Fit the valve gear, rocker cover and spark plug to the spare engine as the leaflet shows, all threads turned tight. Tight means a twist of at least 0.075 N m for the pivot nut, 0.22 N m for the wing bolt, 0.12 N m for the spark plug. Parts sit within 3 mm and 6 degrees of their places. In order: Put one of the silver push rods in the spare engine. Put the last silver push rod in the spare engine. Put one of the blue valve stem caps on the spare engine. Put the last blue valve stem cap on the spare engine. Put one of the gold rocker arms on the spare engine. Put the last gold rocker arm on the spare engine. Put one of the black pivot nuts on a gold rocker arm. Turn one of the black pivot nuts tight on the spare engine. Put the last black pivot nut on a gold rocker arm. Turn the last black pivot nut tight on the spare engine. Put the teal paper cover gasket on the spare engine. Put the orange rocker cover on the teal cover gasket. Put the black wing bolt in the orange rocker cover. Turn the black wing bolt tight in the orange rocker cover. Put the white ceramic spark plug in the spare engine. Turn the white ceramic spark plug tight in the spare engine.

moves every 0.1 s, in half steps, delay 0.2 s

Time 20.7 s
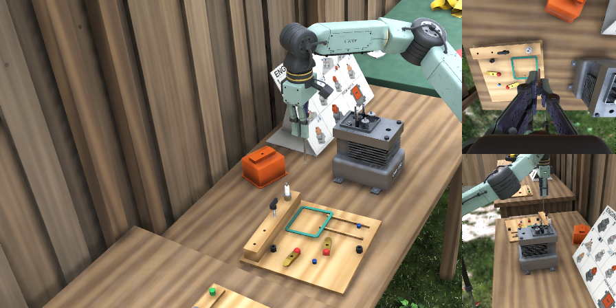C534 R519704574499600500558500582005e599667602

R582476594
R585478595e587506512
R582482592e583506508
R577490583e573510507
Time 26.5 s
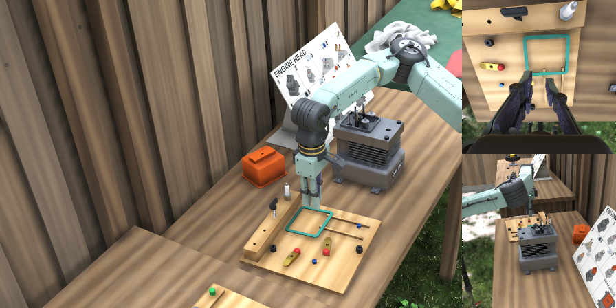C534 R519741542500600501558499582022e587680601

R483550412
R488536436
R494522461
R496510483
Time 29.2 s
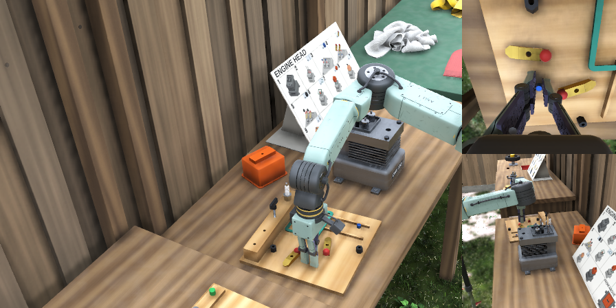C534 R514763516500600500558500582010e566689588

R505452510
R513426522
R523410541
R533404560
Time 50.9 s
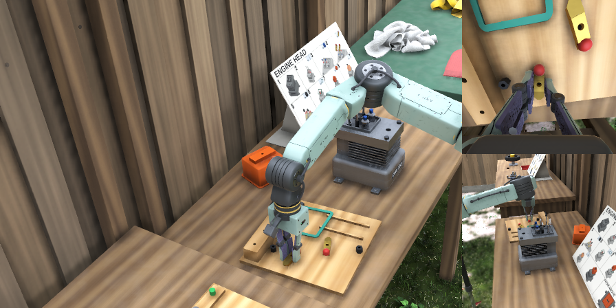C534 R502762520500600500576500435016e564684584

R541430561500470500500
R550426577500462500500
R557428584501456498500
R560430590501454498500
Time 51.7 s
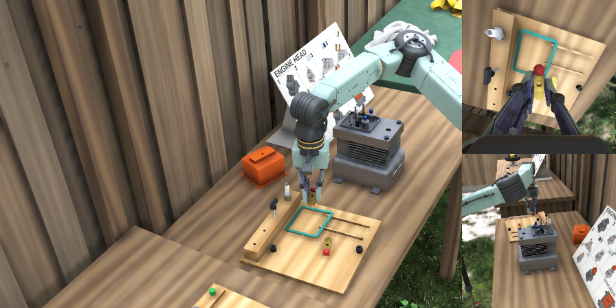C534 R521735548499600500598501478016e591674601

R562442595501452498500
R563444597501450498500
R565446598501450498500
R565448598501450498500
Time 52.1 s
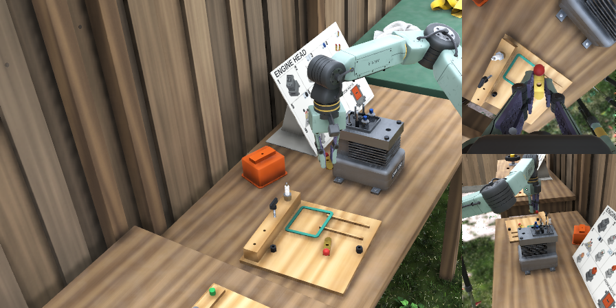C534 R534722568499600500599501512016e611675609

R566452601501450498500e585496503
R565454603501450498500e587476491
R567458603501448498500e585474486
R568464601501448498500e576486486
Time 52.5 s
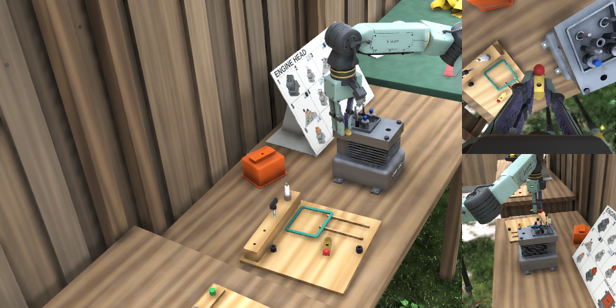C534 R547712588499600500588501547016e629677612

R562478595502452501500e565492487
R554492583502458501500e552506492
R539508560503470499500
R521522534501482498500
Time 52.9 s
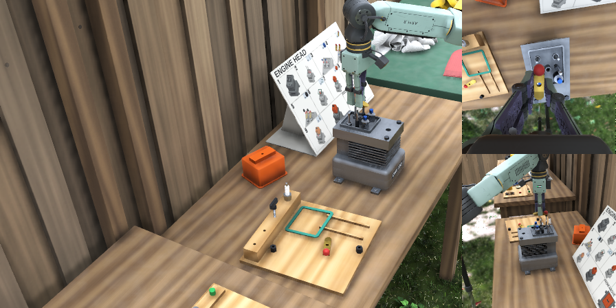C534 R561706608499600499567501574016e645674609

R509522516501492498500
R501512503
hold
hold
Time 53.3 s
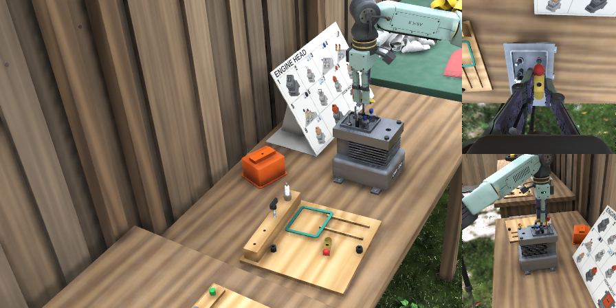C534 R565709615500600500558500582016e650678609

R500500500
R500502500
R500506500e506492496
R500512500e509486493
R500512500e512484492
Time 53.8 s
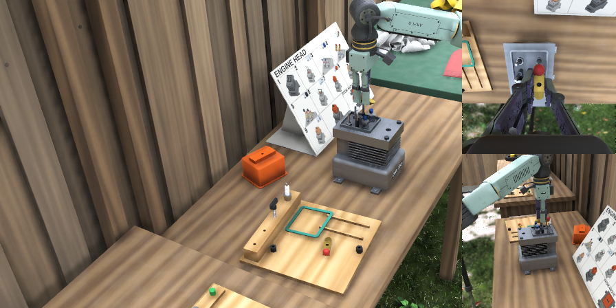C534 R565710615500600500558500581016e650678609

R500516500499498502500e511490494
R500522500e509504499
R500522500
R500516500
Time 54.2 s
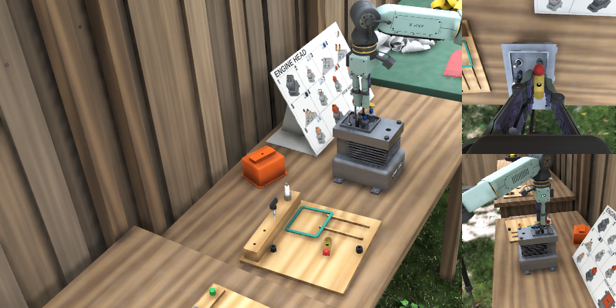C534 R565713615500600500557500582016e652675608

hold
hold
R500502500501500498510
hold
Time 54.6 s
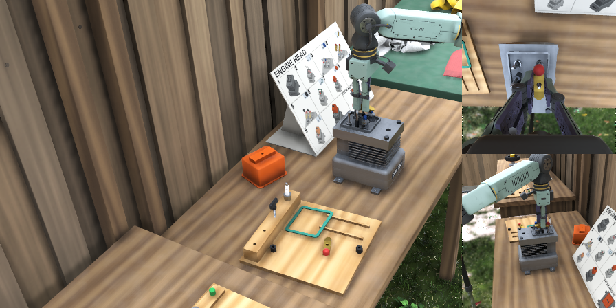C534 R565715615500600500557501582016e653677608

hold
hold
hold
hold
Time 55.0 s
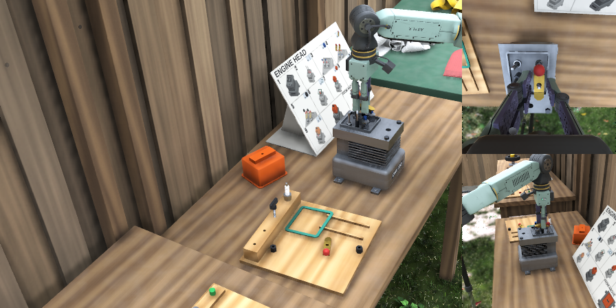C534 R565715615500600500557500582026e652677608

R500486500
R501470498
R499458487500504500500
R494460472499512502500
R486480441500522500500
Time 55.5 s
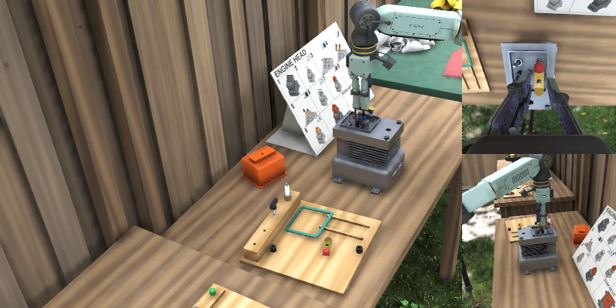C534 R565712614500600500558500582026e652675608

R478504412500530500500
R472524390500538500500
R469538387500542500500e466492504
R464548383498542499500e447510516
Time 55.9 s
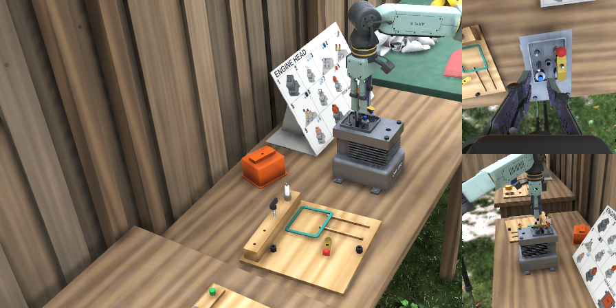C534 R562709600500600500571500571026e650670606

R459554385497542501500e432520521
R456558386497542501500e421518517
R456560391499542502500e410520512
R452562391500542500500e392532512
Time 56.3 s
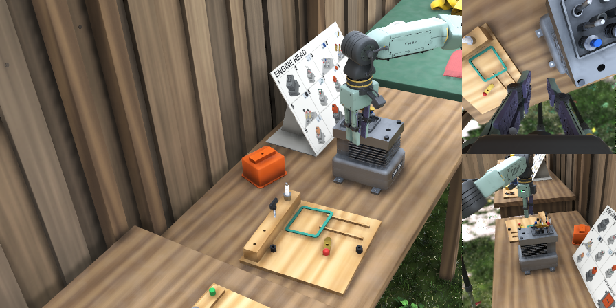C534 R554719577500600500589500546026e640670608

R449564394497542501500e387530504
R446564400497540501500e387524493
R446566402499538502500e382530484
R439568402499540502500e379530475
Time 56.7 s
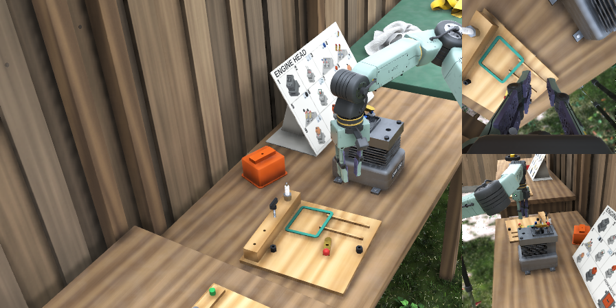C534 R544732555500600500598500518026e618674610

R438570405499540502500e384518462
R441568415499536502500e397510456
R448562429499530502500
R461548451497522501500
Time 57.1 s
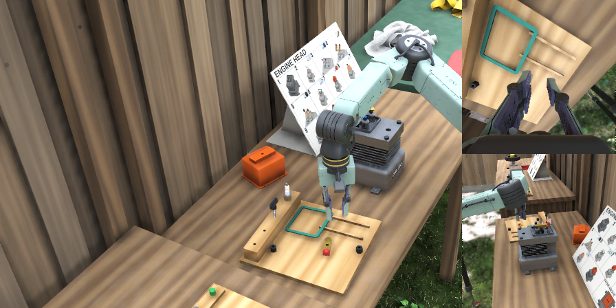C534 R532746535501600501600499490026e593679604

R476534469499514502500
R489516489499506502500
hold
hold
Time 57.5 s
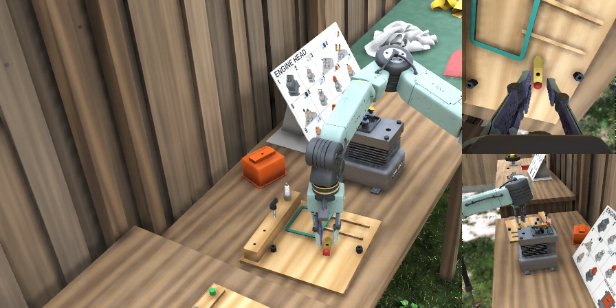C534 R525755525501600501597500477026e579681597

hold
R500508500500502500500
R500518500
R500524500
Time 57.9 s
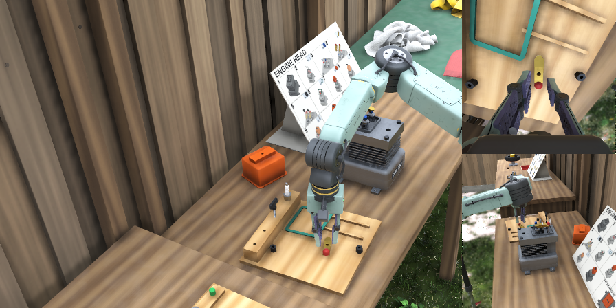C534 R525755525500600500597500477026e579682597

R500526500
R498522499
R500520500
R500512500
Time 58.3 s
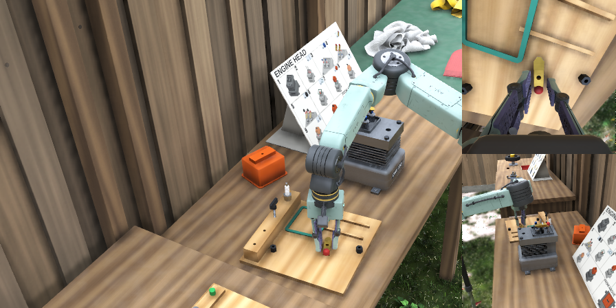C534 R525760525500600500597500476026e578684597

hold
hold
hold
R499500502499500502473
hold
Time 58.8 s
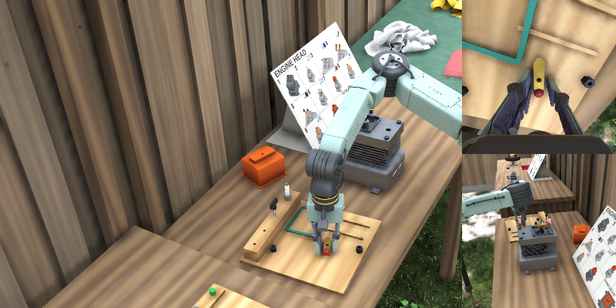C534 R525762525500600500597500476026e577685597

hold
hold
hold
hold
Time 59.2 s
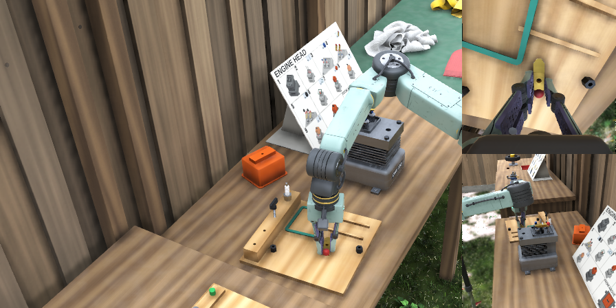C534 R525762525499600500597500476017e578685597

R503494503500504500500
R506482507500508500500
R515466523500518500500
R530448544501532498500
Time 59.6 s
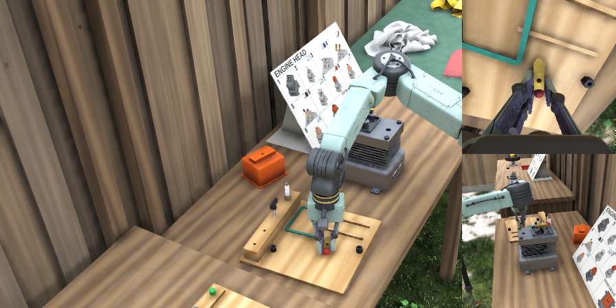C534 R525762526499600500597501474016e578685597

R543434566501546498500
R550426582500558500500e599484545
R553424591500566500500e609494544
R551426595499568497500
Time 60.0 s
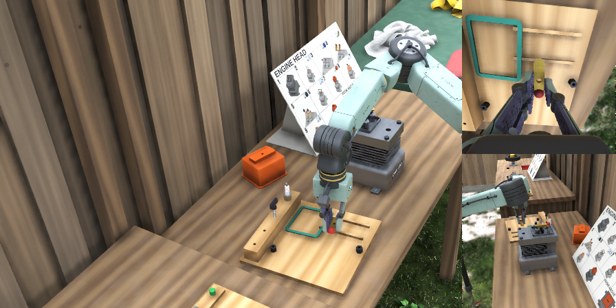C534 R532750536499600500587501451016e589678602

R550426599499568497500e608488525
R547426600501570498500e602498520
R544428603501570498500e599490510
R541428606501570498500
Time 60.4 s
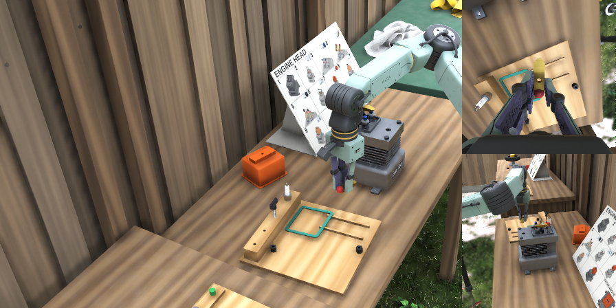C534 R542735555499600499555500416016e612676609

R536430606501572498500
R534434605501570498500
R530436610501572498500
R528440611500572500500
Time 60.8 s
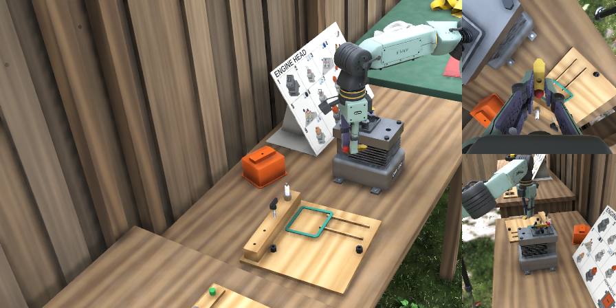C534 R550720577500600500506500400016e632672610

R523450607500568500500
R520466593502558501500
R512484573503546499500e514492492
R508504546503530499500e505510504
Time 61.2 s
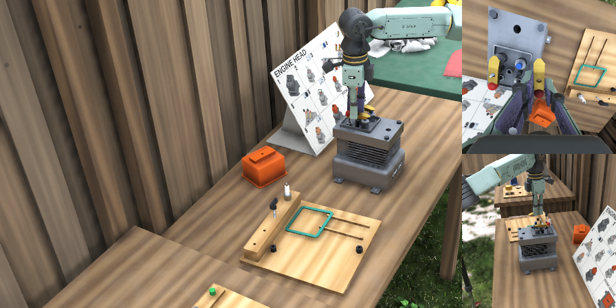C534 R556709599499600499458499409016e644666606

R502514522501514498500e499516508
Re500510506
hold
hold
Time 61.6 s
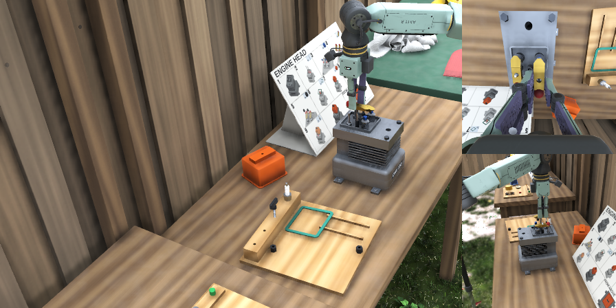C534 R557709608500600500442500419016e646667605

hold
R500504500
R501508498
R501512498
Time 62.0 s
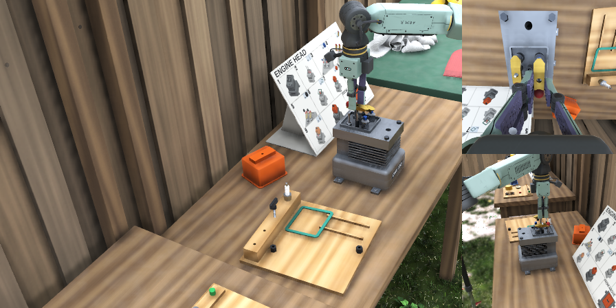C534 R557709607500600500442500418016e646667606

R500514500
R502520501
R502524501
R500518500
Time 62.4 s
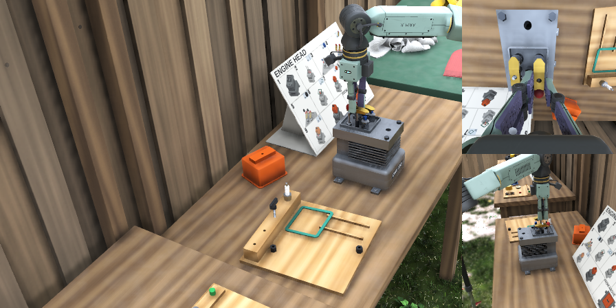C534 R557712607500600500442500418016e646668606

R498510499
hold
R500502500
hold
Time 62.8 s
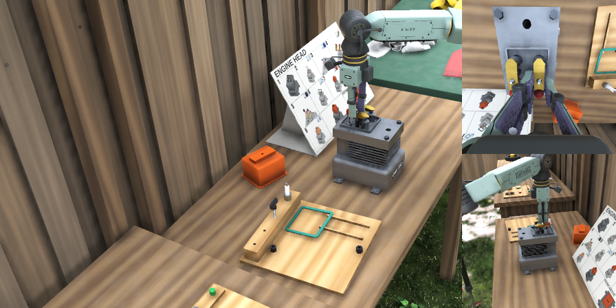C534 R557715607500600500442500418016e646669607

hold
R500502500500500500510
hold
hold
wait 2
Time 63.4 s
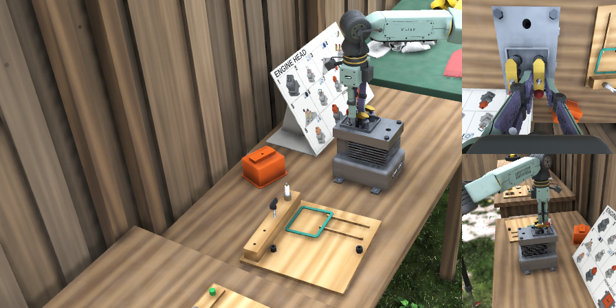C534 R557715607500600500442500418024e647670607

hold
R500484500
R499468497
R492458488
R482464476500498500500
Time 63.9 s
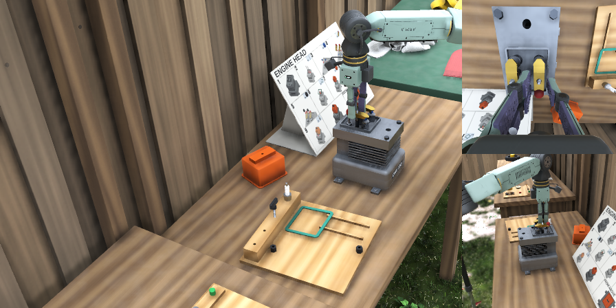C534 R558715607500600500442500418026e646669607

R460482453
R441502430500496500500e434514515
R427524412e416524519
R424540408500496500500
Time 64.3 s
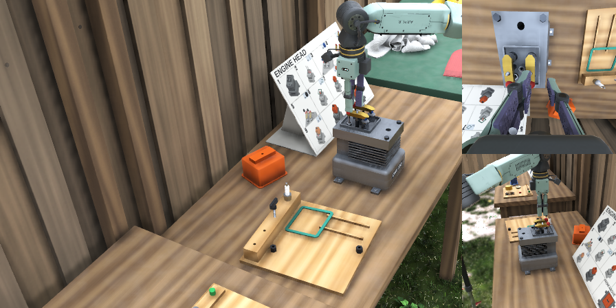C534 R554708602500600500443500418027e642665605

R423548404500496500500
R425550405499496502500e402530505
R425554407499496502500e396542503
R424558408e396534492
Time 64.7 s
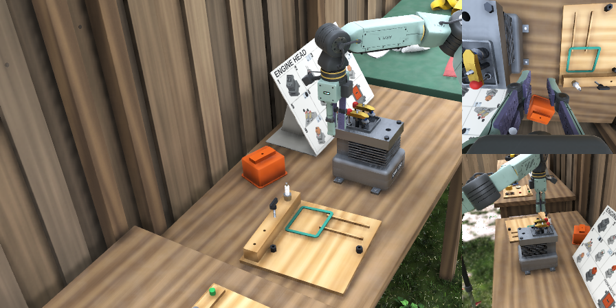C534 R538715583501600500445501416026e624668607

R424558408499496502500
R427558407499496502500
R426562409499496502500
R425564411
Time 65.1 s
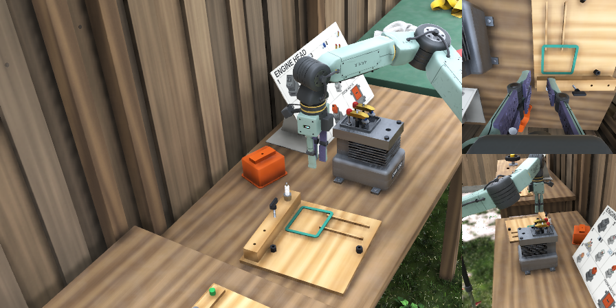C534 R522726564500600500448500415026e602674606

R427562412499496502500
R427564412499496502500
R432562416499496502500
R438554427
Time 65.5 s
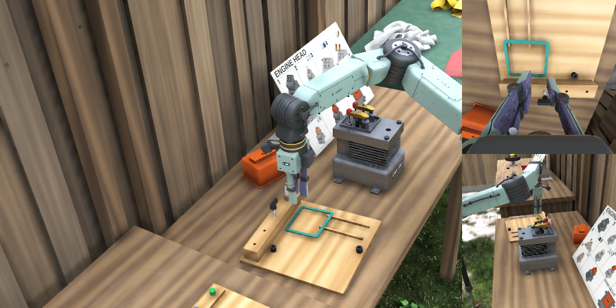C534 R507739545501600500450500414026e581679597

R454540448499498502500
R470526467
R488510487
hold
